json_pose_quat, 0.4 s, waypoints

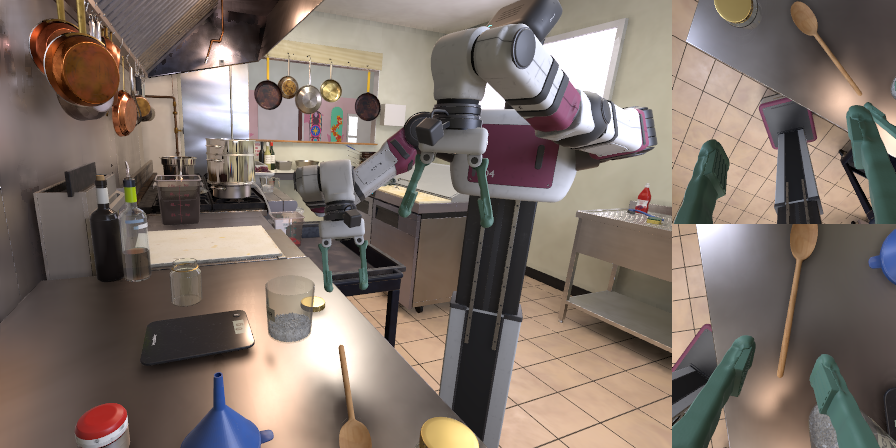R 437 -268 179, 28 24 -93, 39 -91 -12, 50. L 507 -93 351, 0 0 -100, 0 -100 0, 100. Camera 1046 -39 456, -90 -37 -24, -40 92 4
{"right": {"position": [0.437, -0.268, 0.179], "rotation": [0.094, -0.964, -0.185, -0.165], "gripper": 0.050}, "left": {"position": [0.507, -0.093, 0.351], "rotation": [0.000, 1.000, 0.001, 0.001], "gripper": 0.100}}

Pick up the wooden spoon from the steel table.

{"right": {"position": [0.462, -0.252, 0.080], "rotation": [0.000, -0.972, -0.234, -0.002]}, "left": {"position": [0.508, -0.094, 0.350], "rotation": [0.000, 1.000, 0.000, 0.000]}}
